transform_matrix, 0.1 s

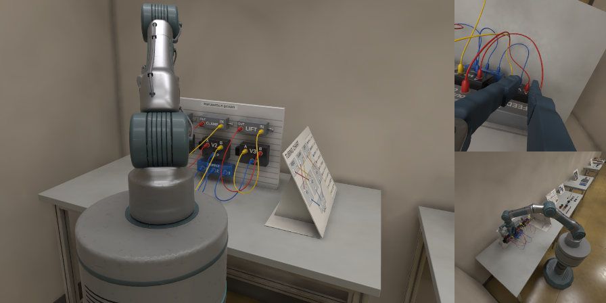R 577 409 307, -3 0 -100, -8 100 0, 20. Base. Camera -542 -455 593, 85 43 -31, 46 -89 3
matrix: -0.996 -0.079 -0.033 0.577 -0.079 0.997 -0.001 0.409 0.033 0.002 -0.999 0.307; gripper: 0.020
base: 0.000 0.000 0.000

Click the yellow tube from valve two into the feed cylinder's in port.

matrix: -0.992 -0.087 -0.085 0.538 -0.087 0.996 -0.006 0.363 0.086 0.001 -0.996 0.296
